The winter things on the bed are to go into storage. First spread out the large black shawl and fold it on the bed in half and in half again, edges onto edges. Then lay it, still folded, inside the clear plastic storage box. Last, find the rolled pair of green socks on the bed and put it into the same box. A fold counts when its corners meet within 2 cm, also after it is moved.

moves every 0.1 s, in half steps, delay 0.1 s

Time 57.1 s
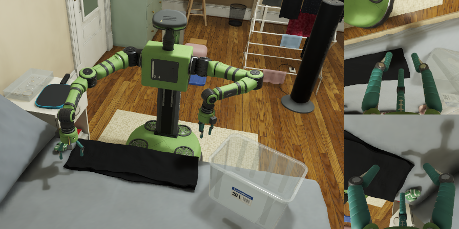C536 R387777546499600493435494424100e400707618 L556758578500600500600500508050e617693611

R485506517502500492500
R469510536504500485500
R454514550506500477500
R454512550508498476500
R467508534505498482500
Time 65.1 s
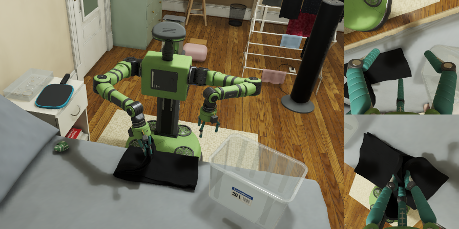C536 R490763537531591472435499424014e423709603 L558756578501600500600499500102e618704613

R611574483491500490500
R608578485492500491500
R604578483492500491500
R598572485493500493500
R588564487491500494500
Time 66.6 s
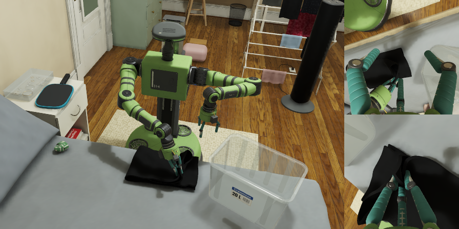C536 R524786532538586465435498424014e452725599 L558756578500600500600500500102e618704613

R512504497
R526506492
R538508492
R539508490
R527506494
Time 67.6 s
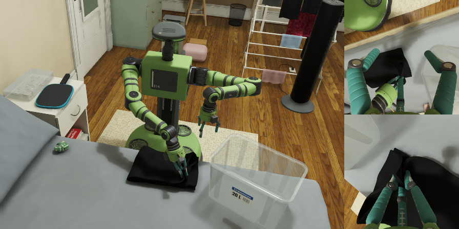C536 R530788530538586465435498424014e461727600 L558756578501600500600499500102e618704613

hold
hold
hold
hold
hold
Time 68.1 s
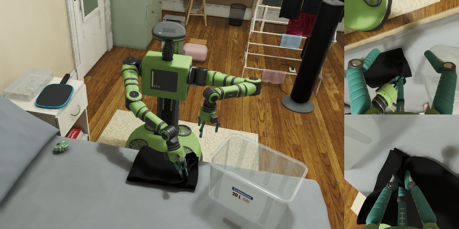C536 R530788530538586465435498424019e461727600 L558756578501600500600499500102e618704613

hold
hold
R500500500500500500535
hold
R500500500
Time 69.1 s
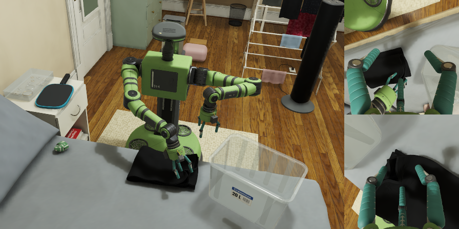C536 R529780532538586465435498424071e456722599 L558756578500600500600500500102e618704613

R428412536503496508508
R404436540504494514500e406438503
R385456544507492517506 Le501496502
R375466548507490522500
R371470548509490520507
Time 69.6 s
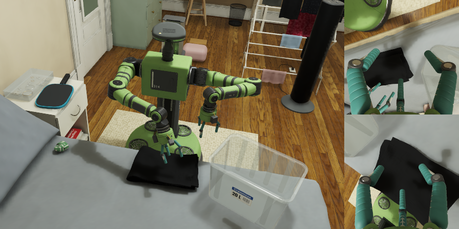C536 R509766540531590468438494422085e436710600 L558755578500600500600500500102e618704613

R368472548507490522500
R368474548507490522507 L497506485500508500500
R368474548507490522500 L486518454500524500500
R367476546509490520505 L477530424500538500500
R366482542511492519500 L472538405500546500500
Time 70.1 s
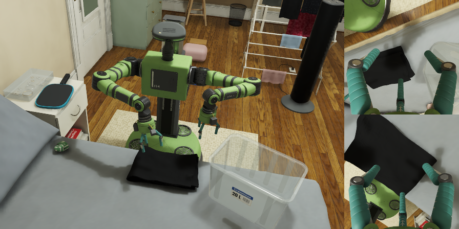C536 R482760551519595474445488417102e415703608 L556758572500600500599500489102e615703609

R366490537510492518500 L472540401500548500500e447496439
R365500533509492513500 L472538401498550501500
R363510529509492510500 L476534415498542501500
R361516526510492508500 L485522445497526499500
R363518525510492508500
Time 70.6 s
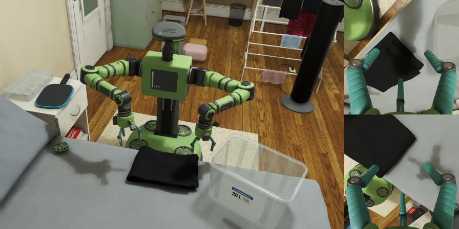C536 R453760558511598481451489413102e399703620 L550766553500600501591500459102e604703598

R364516524509494506500e440510562
R364516524509494506500e448508559 L500498500
R363518522509494506500e454508557
R364518524510494508500
R364518524510494508500
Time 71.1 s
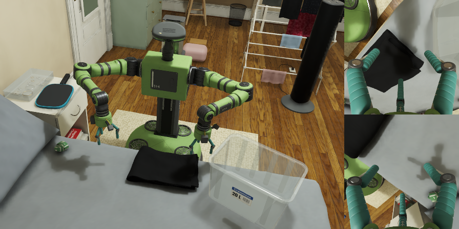C536 R424764563508599488456493410102e388706632 L550766552500600500591500458102e603703597

R364518524509494506500
R363518522509492506500
R363518522507492507500
R363516522508492509500
R366516523507494507500
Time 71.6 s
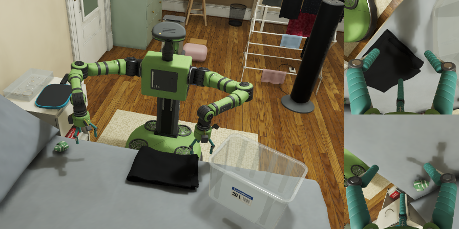C536 R395768568504600495461496408102e382709641 L550766552500600500591500458102e604703598

R373516523509494506500
R388514520506496506500e497502502
R412512516506496506500
R441506509
R469502504
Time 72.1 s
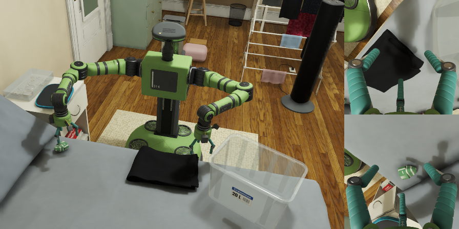C536 R372770573501600500464500407102e382710642 L550766552500600500591500458102e604703598

hold
hold
hold
L494500502500516500496
L488500501500532500492
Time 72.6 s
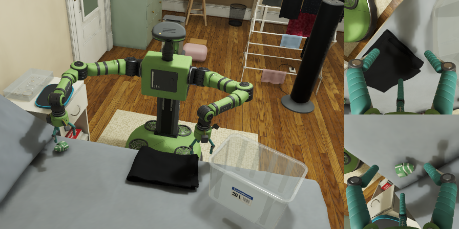C536 R371771573500600500465500406102e382710642 L550766552500600500590500456101e603703597

L482500502500546500500
L482500502500548500496
L483500504500548500500
L483500504500548500496
L482500502500548500500
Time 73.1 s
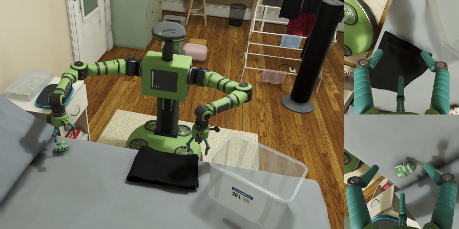C536 R371771573500600500465500406102e382710642 L546766553500600500570500429086e602704596

L482500502500548500496e491494494
L482500502500548500500
L483500504500548500496
L481500503500548500500
L483500504500548500496
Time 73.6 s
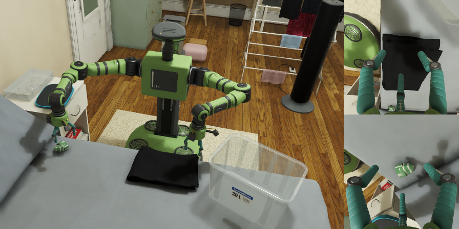C536 R371770573500600500465500406102e382710642 L543766554500600500540500409078e600704594

L482500502500546500500
L485500503500546500496
L484502501500548500500
L484502498500548500500
L486504493500548500500
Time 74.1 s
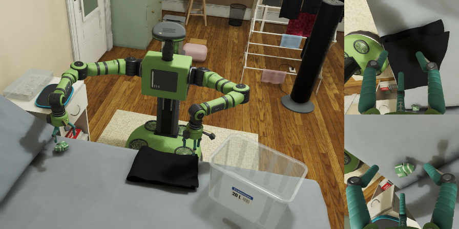C536 R371771573500600500465500406102e382710642 L539766554500600500506500400071e598704593

L489504488500546500497e487498492
L492508481500546500500e483496490
L494508477500548500500
L493508476500548500500
L494508477500548500500
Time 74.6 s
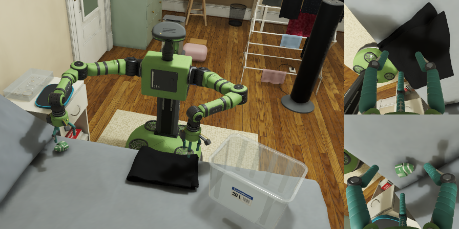C536 R371771573500600500465500406102e382710642 L537767550500600500471500404068e594704591

L494510477500548500500
L494510477500548500496
L494510477500548500500
L494508477500548500500
L494510477500548500500
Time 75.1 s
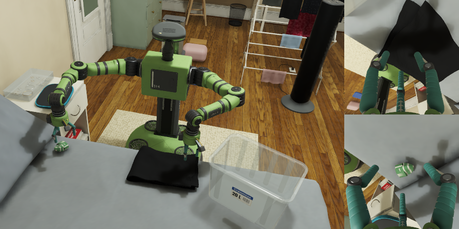C536 R371771573500600500465500406102e382710642 L536769546500600500439500420064e591706588

L494508477500546500500
L493510476500548500500
L493508476500548500496
L497510473498548501500e481502489
L497510471498548501500
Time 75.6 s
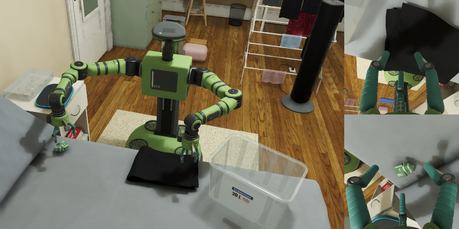C536 R371771573500600500465500406102e382710642 L535771541500600500416500446060e587708586

L499514462498548501500
L499516455500548500500
L500518447500548500500
L503520443499546498500
L504520442497548499500
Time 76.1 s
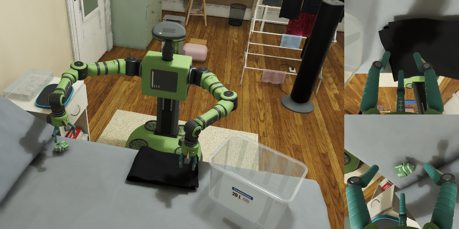C536 R371771573500600500465500406102e382710642 L534774531500600500402500479060e580711583

L504522442499548498500
L505520443500546500500
L503518447500542500500
L503514457498534501500
L500510468497526499500
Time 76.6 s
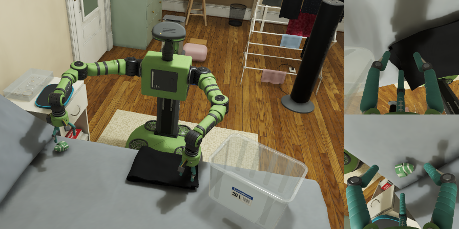C536 R371771573500600500465500406102e382710642 L535779519500600501401500511060e569715580

L500506483497516499500
hold
L501500497500502500500
hold
L500500500
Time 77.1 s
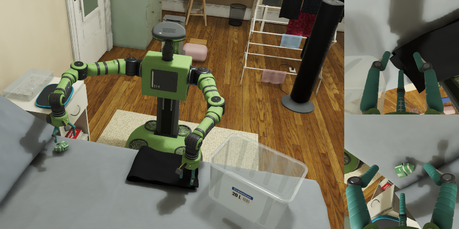C536 R371770573500600500465500406102e382710642 L535779517500600500402500518060e566716580

L503504505
L516518523501500504500
L530536545501500509500e583504519
L533550550502500511500
L525554541
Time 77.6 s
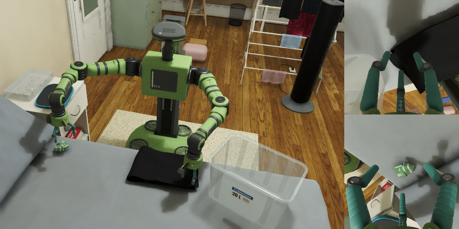C536 R371770573500600500465500406102e382710642 L539784522496600500402497518060e577717582

L512552521
R500502500 L504548509
L501538502
L500526500500500500490
L496514501501500502500
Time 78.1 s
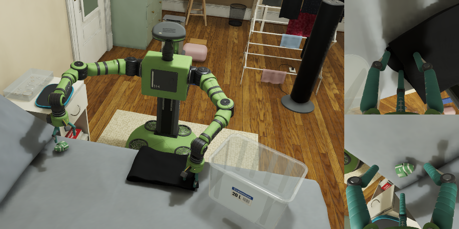C536 R371771573500600500465500406102e382710642 L540793525495600501402495518057e580721583

L489508502499500503490
L489506502499500503490
L487506502501500504490
L487506502502500503490
L483508504503500505490
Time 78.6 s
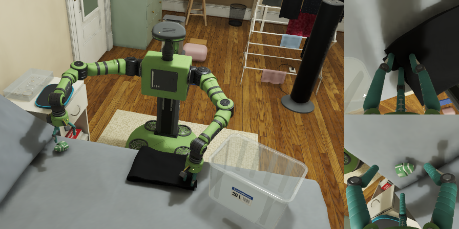C536 R371770573500600500465500406102e382710642 L538793526492600501402492518034e579722583

L483508504502500506490
L482508502501500509490
L487508502501500509490
L489508502502500506490
L494508502501500502490
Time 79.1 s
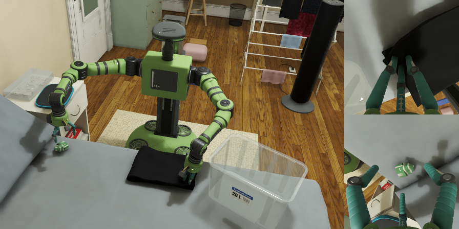C536 R371770573500600500465500406102e382710642 L536793526487599502402487518021e580722583

L494508502501500502490
L497508502502500499490
L498508501502500499491
L498508501502500499492
L498508501500500500492
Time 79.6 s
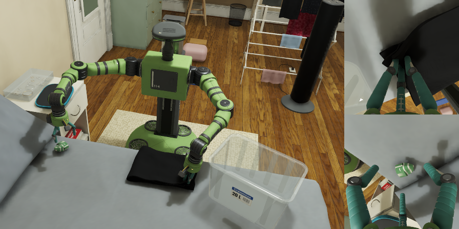C536 R371770573500600500465500406102e382710642 L535793526487599502402487517016e579722583

hold
hold
hold
hold
L511496505501498497500
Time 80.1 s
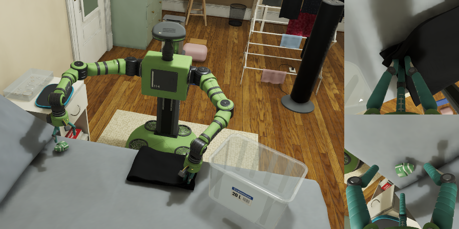C536 R371770573500600500465500406102e382710642 L535793526487599501402487517016e580722583

L521482510501496494500
L531480513499494488500
L536484514500492486500
L532490512499490484500
L531496510500490486500
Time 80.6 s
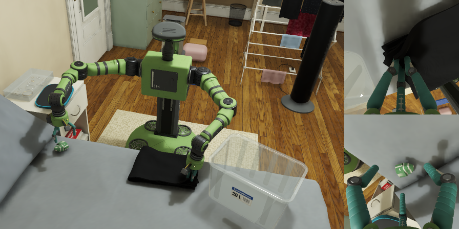C536 R371771573500600500465500406102e382710642 L541790528494600500401494513015e584720584

L524498508499492488500
L519498507499494491500e506484501
Le503488501
hold
hold
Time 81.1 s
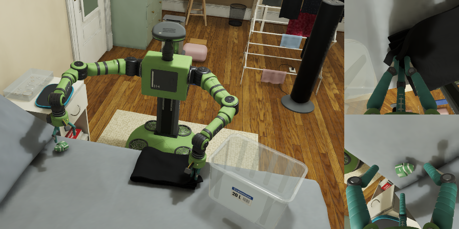C536 R371771573500600500465500406102e382710642 L544789530499600500400499509014e585718585

hold
hold
L479478490500504493500
L457458483499508488500
L437452475498514479500
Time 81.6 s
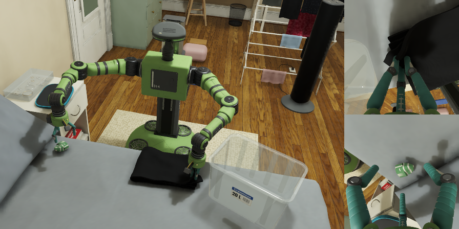C536 R371770573500600500465500406102e382710642 L542787528502600500401502511014e582716584

L434470474498518472500
L443496476497520471500
L453518481498518475500
L471536488497512485500
L484546494499508491500
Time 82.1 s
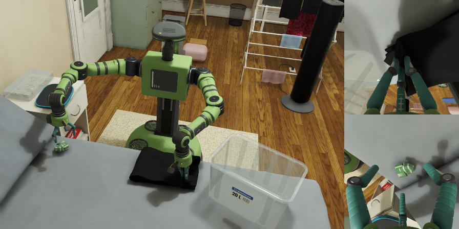C536 R371771573500600500465500406102e382710642 L530785524519598497405519523014e563716579

L492544496
L496536498499502498510
L502524499500500500508
L509518499501500502518
L513514498
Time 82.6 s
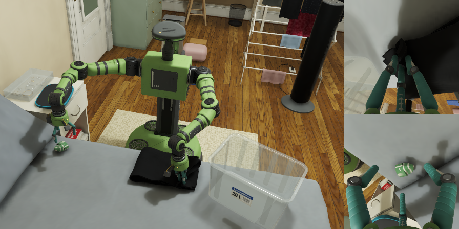C536 R371770573500600500465500406102e382710642 L529790523520598495405521524022e560719579

L516512499
L513512501
hold
hold
hold
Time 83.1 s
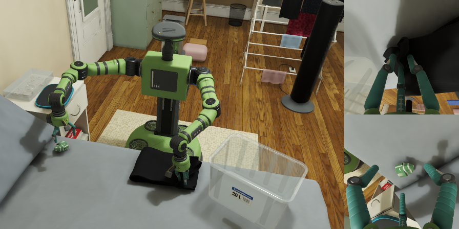C536 R371771573500600500465500406102e382710642 L531790523519598496405520524032e562719579

hold
hold
hold
L506510501499500488500
L503508501497500478497
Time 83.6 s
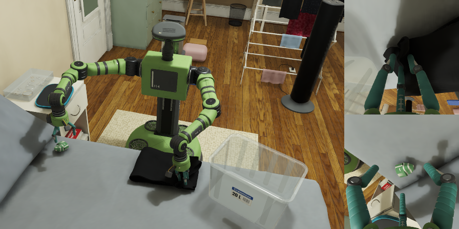C536 R371770573500600500465500406102e382710642 L531790523520598495405521524032e562719579

L498504501497500471508
L498504501496498469500
L498502501496498469500
L498500501494498470500
L501502502497500478500
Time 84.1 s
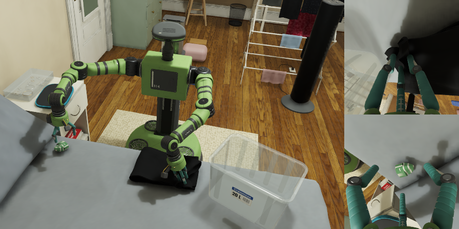C536 R371770573500600500465500406102e382710642 L529789523540591492411540523030e551719579

hold
hold
hold
hold
hold
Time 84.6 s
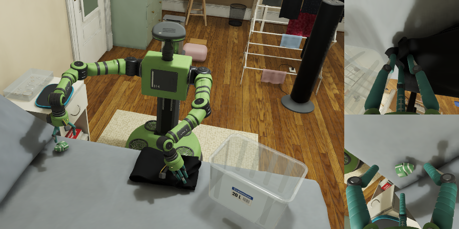C536 R371770573500600500465500406102e382710642 L529788523544589491414545523030e549720579

L498510501502498499490
L492510503502498499490
L491512504502498499490
L495510503500500500490
L495510503500500500490e493496500
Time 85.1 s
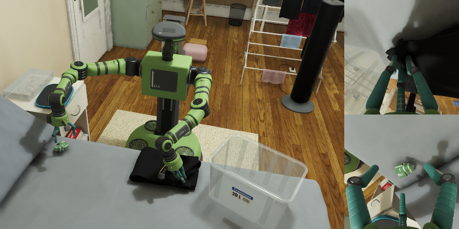C536 R371770573500600500465500406102e382710642 L528789523545589491414545523016e547720579

L497508502500500500492e496496501
L497508502500500500492
L498508501501500502493
L499508503501500502493
L499508503501500502493
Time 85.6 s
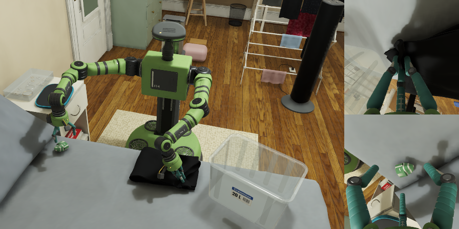C536 R371770573500600500465500406102e382710642 L528789523545589491414546522015e546720579

hold
hold
L513496505503498505500
L528488510502496511500
L541488514503494515500
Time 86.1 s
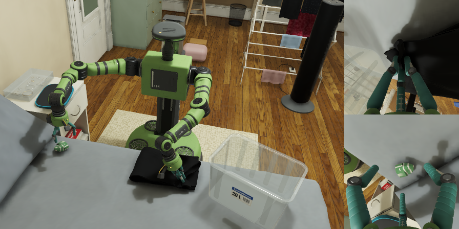C536 R371771573500600500465500406102e382710642 L529788524543590491413544522015e550718579

L546494515501492516500
L541500514502492518500
L534500511500492517500
L527498508500494514500
L522500507501496512500
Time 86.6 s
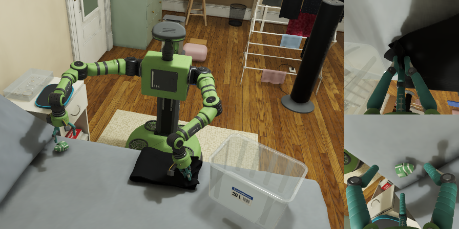C536 R371771573500600500465500406102e382710642 L537787526533594493408534518014e565716579

hold
hold
hold
hold
L491476501500500507500
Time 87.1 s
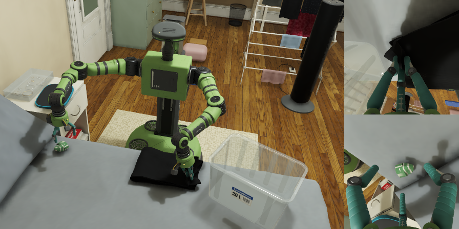C536 R371771573500600500465500406102e382710642 L539787527530595494406531517014e568715580

L481452503503500515500
L475430505503500522500
L473432506504500524500
L482452502e513472505
L489476502e504482502
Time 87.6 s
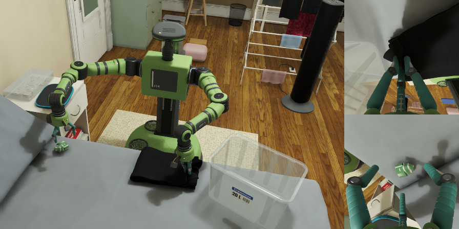C536 R371771573500600500465500406102e382710642 L534776528518598496403518518014e571710581

hold
hold
hold
hold
hold
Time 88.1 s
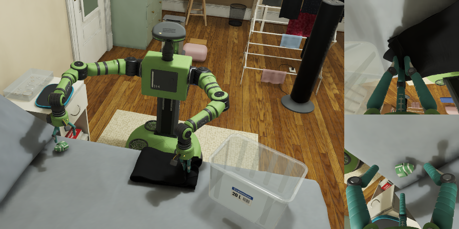C536 R371771573500600500465500406102e382710642 L534775528518598496403518518014e571709581

hold
hold
L472462505493500512500
L443424509487500521500
L419394511480502528500
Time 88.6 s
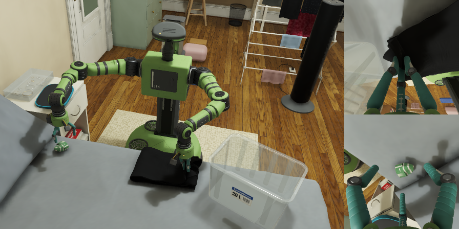C536 R371771573500600500465500406102e382710642 L530770528513599494402514517014e572707581

L410392517480502528500
L403402517482502527500
L394412518483502526500e481460503
L385420519485502524500e467464501
L379428521485502524500e456464499
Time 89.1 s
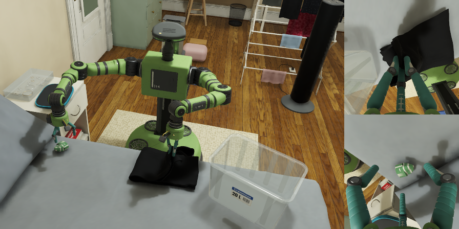C536 R371771573500600500465500406102e382710642 L509749532494598480402498518014e571698582

L376436521485502524500
L375444522487502523500
L371462524490502524500
L369480523492502524500
L368502522494504523500e429508495
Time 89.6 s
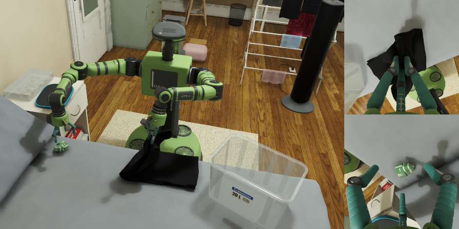C536 R371771573500600500465500406102e382710642 L482739537478594473403483520013e558695582

L372520521496504522500
L395538515497502517500
L429552509
L487560499502500499500
L541560489502500489500
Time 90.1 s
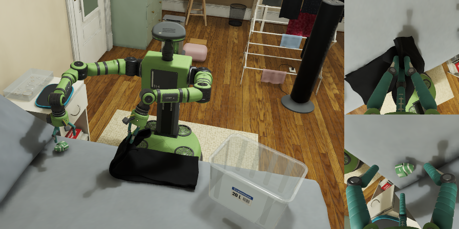C536 R371771573500600500465500406102e382710642 L462747541469591472406474521013e546700581

L590552483505498482500
L618544478506498477500e560504496
L633542476508498476500e567500499
L633544476509498474500
L627554477511498473500
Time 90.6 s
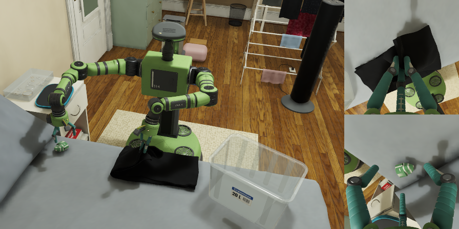C536 R371771573500600500465500406102e382710642 L485757536483595475403488520013e559702580

L621566476512498475500
L615576478513498477500
L611582478512498478500
L602580480512498478500
L593576481512498478500e512528499
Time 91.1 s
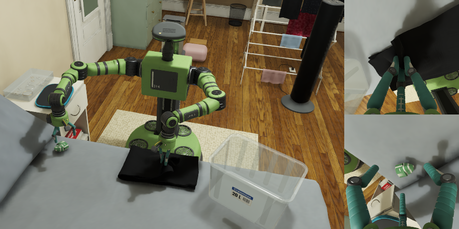C536 R371771573500600500465500406102e382710642 L510772531499599483402502518013e568709580

L583568483513498477500e495526496
L569560485513498477500e486524497
L553546489511498481500e481518496
L538532492507498486500e482514495
L521516495
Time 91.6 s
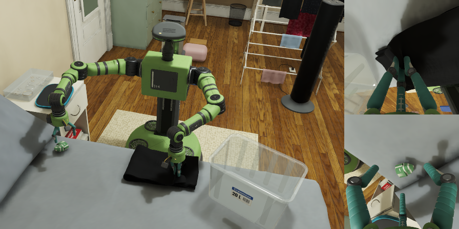C536 R371771573500600500465500406102e382710642 L524785528514599492403515517013e566713580

hold
L503502501
L500500500501500497500
hold
L500500500
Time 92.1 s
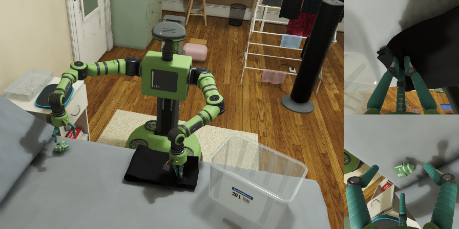C536 R371771573500600500465500406102e382710642 L525785527515599492403516517013e566714579

hold
L494504502
L483512507502500499500
L473520511504500499500
L470524513507500500500
